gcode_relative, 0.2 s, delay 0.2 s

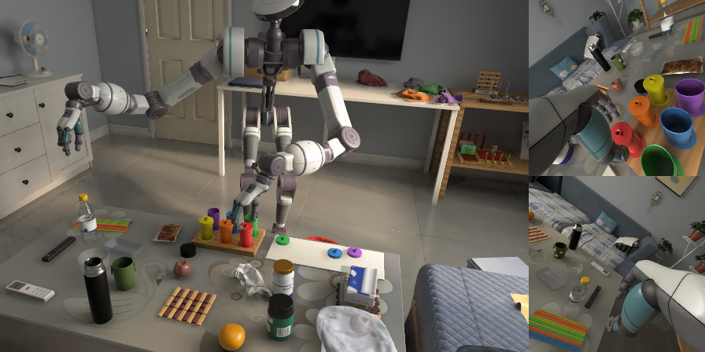R 520 -852 354, 7 -1 -100, 96 -25 7, 27, tips 21 25 153, 22 90 154, 9 54 93. L 737 -135 134, 0 0 -100, -66 75 0, 62, tips 21 -16 153, 30 -99 154, 6 -99 154. Camera 2145 -167 967, -91 7 -41, 6 100 3

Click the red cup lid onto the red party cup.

T2 G91 G1 X-0.1 Y-0.1 Z0.6 A0.0 B0.0 C0.0 S57.7
T2 M100 (thumb) -0.1 -3.6 0.0
T2 M100 (index) 0.0 3.7 0.0
T2 M100 (middle) 0.0 3.3 0.0
